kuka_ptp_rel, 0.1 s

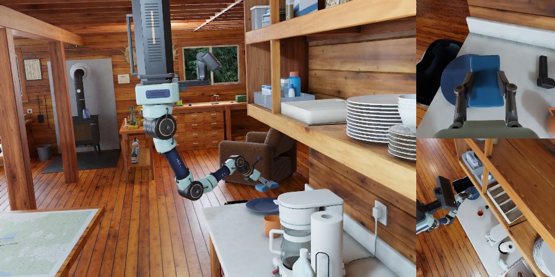R joints -30 18 93 -10 -61 12, 553 276 1072, 73 24 -63, 32 -95 0, 48. Torso joints 591. Base. Camera -36 -1784 1751, 13 97 -19, 99 -15 -5

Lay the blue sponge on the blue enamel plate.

PTP_REL {A1 -1.57, A2 2.20, A3 -6.18, A4 -1.99, A5 2.80, A6 2.68}
GRIP(47.7)
